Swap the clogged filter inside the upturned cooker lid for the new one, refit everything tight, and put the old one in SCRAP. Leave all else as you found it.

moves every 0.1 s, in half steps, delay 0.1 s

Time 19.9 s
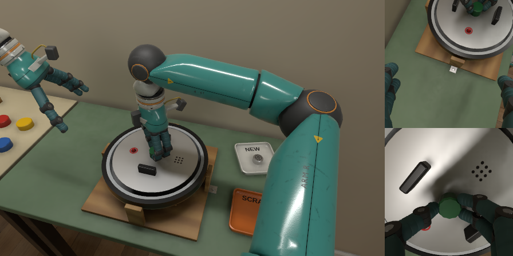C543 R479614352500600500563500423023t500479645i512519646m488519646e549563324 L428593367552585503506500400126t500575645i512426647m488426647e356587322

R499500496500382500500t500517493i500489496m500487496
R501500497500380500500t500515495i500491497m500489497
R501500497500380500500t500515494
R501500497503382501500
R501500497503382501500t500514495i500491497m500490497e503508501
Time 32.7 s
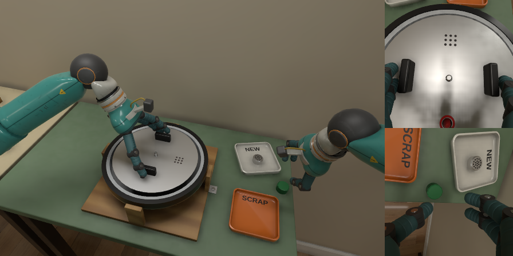C543 R567619344499592540498460592041t500470645i512528646m488529647e594553251 L478615354551585488476500403126t500575645i512426647m488426647e388598332

hold
hold
R500500500
hold
Lt500496500i500504500m500504500
Lt500495500i500505500m500505500
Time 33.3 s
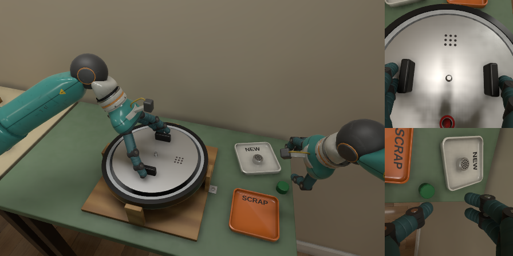C543 R567616343498587549499451587041t500470645i512528646m488529647e593551245 L478615354551585488476500403126t500575645i512426647m488426647e388598332

Li500505500m500505500
Lt500499500i500500501m500501500
Lt500485505i500511504m500511504
Lt500469506i500523505m500523505
L500498500t500457504i500533504m500533505
L500486500i500532504
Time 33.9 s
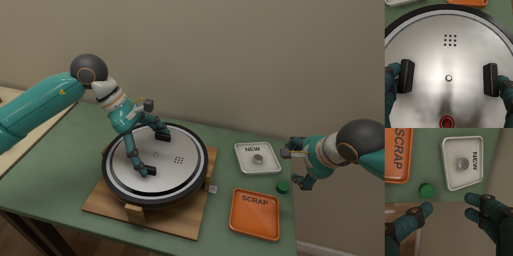C543 R567616343498587549499451587041t500470645i512528646m488529647e593551245 L478615353551585488476500403123t500571646i512430647m488430647e388598332

L500470500i500533504m500533505
L500458500e510482505
L500458500
L500474500
hold
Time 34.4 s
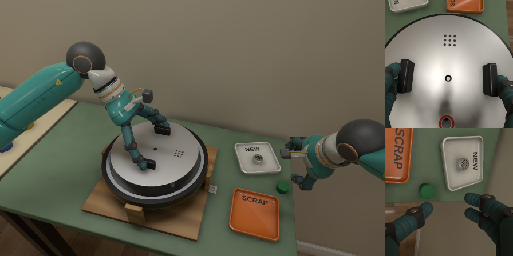C543 R567616343498587549499451587041t500470645i512528646m488529647e593551245 L478608353551585488477500403122t500570646i512431647m488430647e389595333

hold
R479494501497500499500 L476500506500494500500
R454488503491500501500 L449500514501486502500
R426484508486500500500 L422500522499480503500
R410480508481500500500 L407500525499476503500
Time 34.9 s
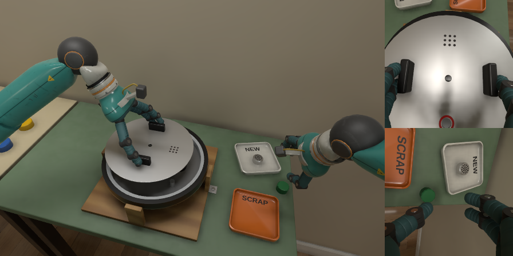C543 R562615344498588547499453588041t500470645i512528646m488529647e593552248 L473607355551586490481500402122t500570646i512431647m488430647e385594333

R406478509480500499500 L400500527499474503500
R403476508480500499500 L399502528501472502500
R403480508478500500500 L399502528500472500500
R403482508478502500500e464536628 L399500528500472500500
R401488509478502500500e449524624 L400500529500472500500
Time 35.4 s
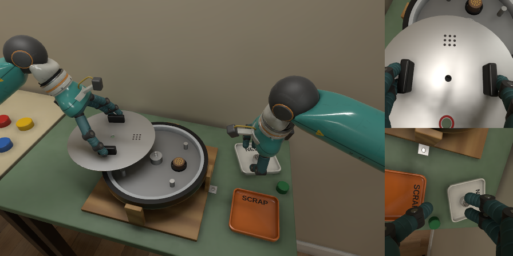C543 R537609345499595530499470595041t500470645i512528646m488529647e593563277 L447607362550586503506500400122t500570646i512431647m488430647e364595325

R401492509480500499500e438520617 L399502528500474500500
R398498509478498500500e426516610 L399506528501474497500
R398500509478500500500e421512599 L405514526501474497500
R401500509480500499500e418508587 L422542522502476499500
R407504508481500500500e422496570 L442570517500480500500
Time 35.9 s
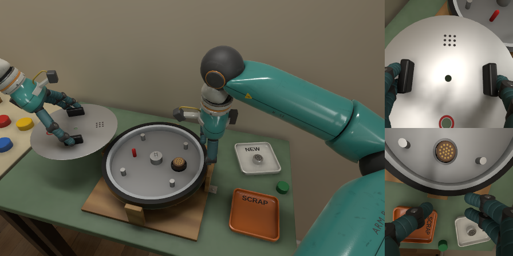C543 R510607347500599511499489599041t500470645i512528646m488529647e575568308 L419609370549586516530500405122t500570646i512431647m488430647e346595313

R432516506487500502500e447486539 L459590510500486500500
R463524502493500500500 L468590509500488500500
R488520500 L477576505500490500500
L485554503500494500500
R500500500 L491528501
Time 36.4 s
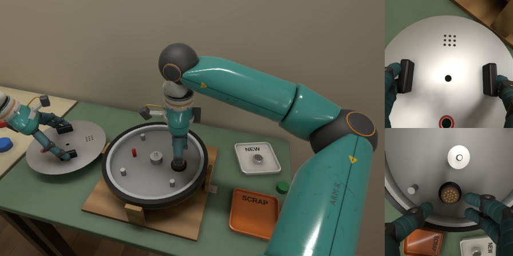C543 R495611348501600500499500600041t500470645i512528646m488529647e562568318 L408630373547585522543500410122t500570646i512431647m488430647e339603302

L497508499500498500500
hold
hold
L500498500
hold
R500512500t500502500i500499500m500498499
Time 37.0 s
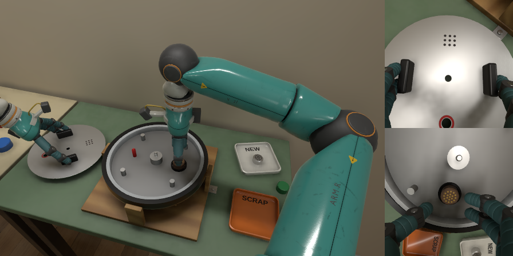C543 R495611348500600500499500600041t500470645i512528646m488529647e562568318 L407634373547585523545500411122t500570646i512431647m488430647e338605301

R500532500t500506499i500496499m500495499 Lm500534505
R500544500t500502500i500498500m500498500
R499542498t500499500i500501500m500501500
R499530498t500497501i500502501
hold
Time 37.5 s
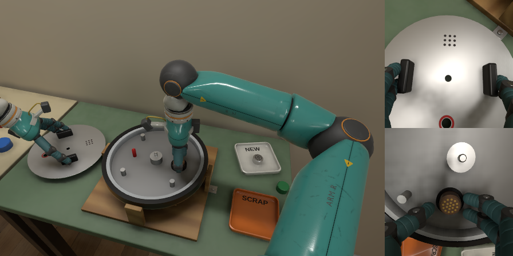C543 R495620348500600500499500600037t500472645i512527646m488527646e563572318 L407634373547585523545500411122t500570646i512431647m488430647e338605301

hold
hold
Rt500505500i500495500m500496500
Rm500491501
Rt500505500i500495500m500496501
Rt500505500i500495500m500495500
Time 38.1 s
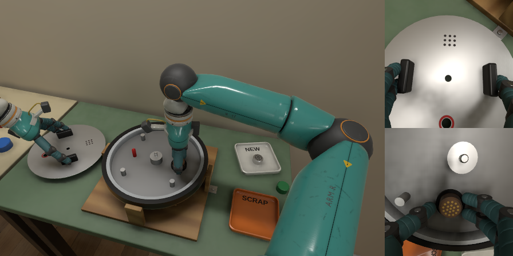C543 R495621348500600500499500600032t500475646i512524647m488523647e563572318 L407634373547585523545500411122t500570646i512431647m488430647e338605301

Rt500501500i500499500m500498500
Rt500509497i500493498m500491497
R500500500t500519492i500485494m500484494
Rt500520491i500484494m500482493
R499492498i500484494
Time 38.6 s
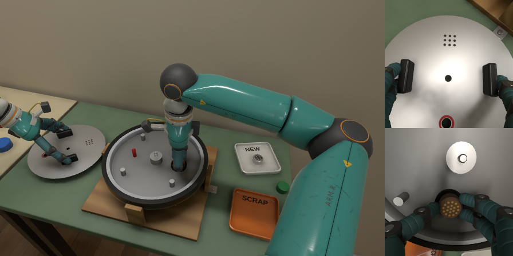C543 R495621348500600500499500600023t500481644i512521646m488521647e563572318 L407634373547585523545500411122t500570646i512431647m488430647e338605301

R500480500t500519492i500481493m500480492
R500464500t500521491i500478492m500477491
R500456500t500524489i500478492m500477491
R500464500m500477491
R500482500t500524489i500480492m500478491
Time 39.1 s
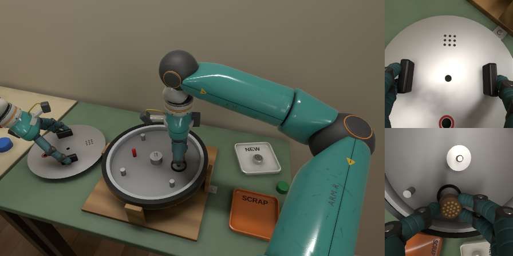C543 R495613348500600500499500600021t500481644i512519646m488519646e562570318 L407634373547585523545500411122t500570646i512431647m488430647e338605301

Rt500523490i500481493m500479492
Lt500460503m500535505
Rt500521490i500482493m500480492
R507492496501502502500t500521491i500483494m500481493
R518478491503506505500t500520491
R535476484507514510500 L500498500
R555488474510522515500t500520492
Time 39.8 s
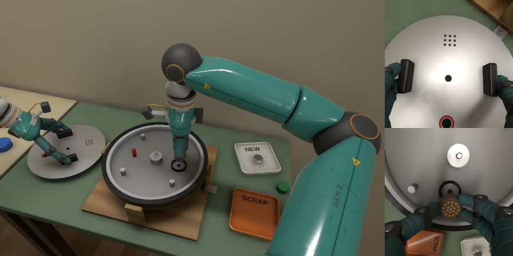C543 R496610347499600501501499600021t500481644i512520646m488519646e564568317 L407634373547585523545500411122t500570646i512431647m488430647e338605301

R569498467511526517500e586488413
R575500465510528520500e587486396
R574500464509528521500
R574500466509528521500t500519492i500485494m500483494
R574506466509526521500
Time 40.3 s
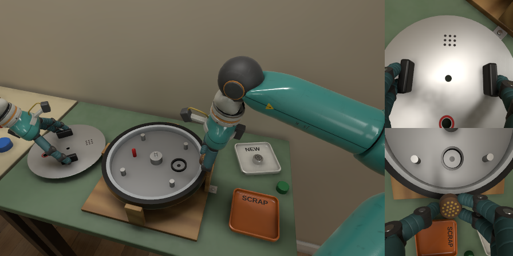C543 R513608340484598513525491596021t500481644i512519646m488519646e586565293 L407634373547585523545500411122t500570646i512431647m488430647e338605301

R574514466508526523500t500518493i500486495m500484494
R574528466508526523500
R574548466506526524500
R572562468506526524500
R573568469505526526500i500487495m500485495e483470404
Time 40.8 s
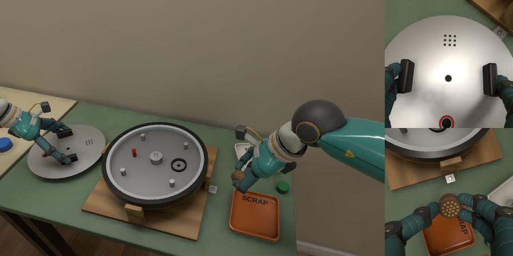C543 R533615331468591525549493587021t500481644i512519646m488519646e594555255 L407634373547585523545500410122t500570646i512431647m488430647e338605301

R562570474504522521500i500486495m500484494
R542572484503514515500
R522564490500508507500
R509548496
R502528499
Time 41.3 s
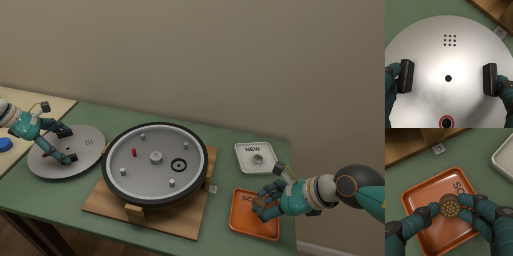C543 R546633326458584534563500577021t500481644i512519646m488519646e592551242 L407634373547585523545500411122t500570646i512431647m488430647e338605301

hold
hold
hold
R500498500500502500500t500509497i500493498m500492498
R500498500499504503500t500501500i500499500m500499500
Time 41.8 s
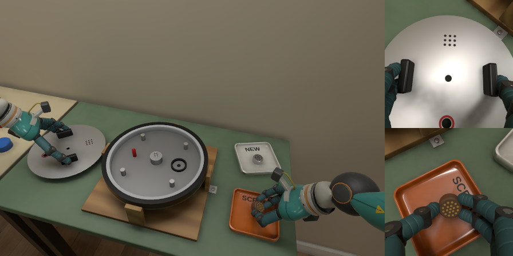C543 R546637325459585534564500577021t500481644i512519646m488519646e592551243 L407634373547585523545500411122t500570646i512431647m488430647e338605301

R500496500t500499500i500501500m500501500
R500492500498502501500t500498500i500503500m500503500
R501474504t500497500i500504500m500504500
R502458513497500495500t500493500i500507500m500508500
R507458541491498487500t500493500i500506500
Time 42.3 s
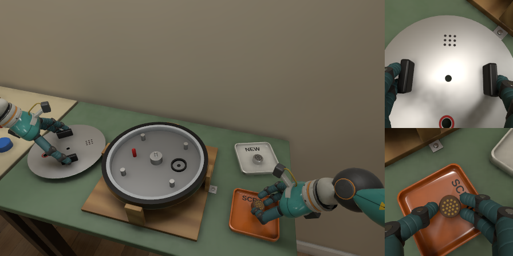C543 R546633326459585534565502576029t500477645i512523646m488523647e592551242 L407634373547585523545500411122t500570646i512431647m488430647e338605301

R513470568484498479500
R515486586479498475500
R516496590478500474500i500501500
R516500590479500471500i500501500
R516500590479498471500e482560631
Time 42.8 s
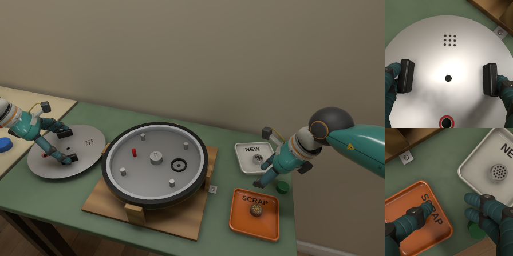C543 R550628345477596518565501576041t500471645i512528646m488529647e595560263 L407634373547585523545500411122t500570646i512431647m488430647e338605301

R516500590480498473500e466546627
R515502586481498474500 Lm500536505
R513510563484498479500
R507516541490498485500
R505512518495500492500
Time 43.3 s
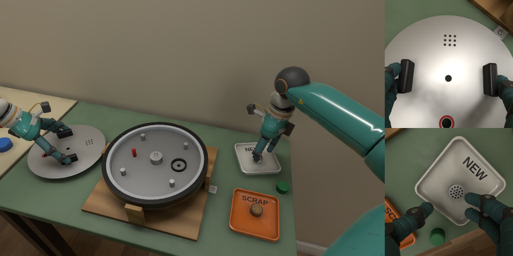C543 R554629365498600501564501577041t500471645i512529646m488529647e586572294 L407634373547585523545500411122t500570646i512431647m488431647e338605301

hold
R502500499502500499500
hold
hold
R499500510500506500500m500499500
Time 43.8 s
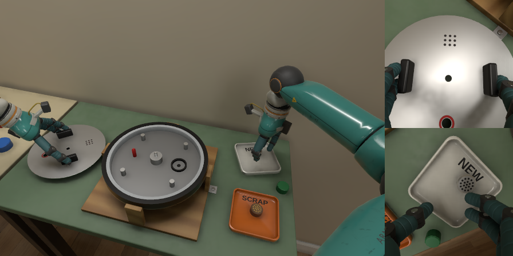C543 R554630367500600500564500577041t500471645i512529646m488529647e584573297 L407634373547585523545500411122t500570646i512431647m488431647e338605301

R501502521500514500500t500506499i500495499m500495499
R502504532500522500500t500501500i500498500m500498500
R502508539500526500500t500508499i500493499m500493499
R501524531500520500500t500499501i500501501m500501501
R500538519500512500500t500498501m500501500
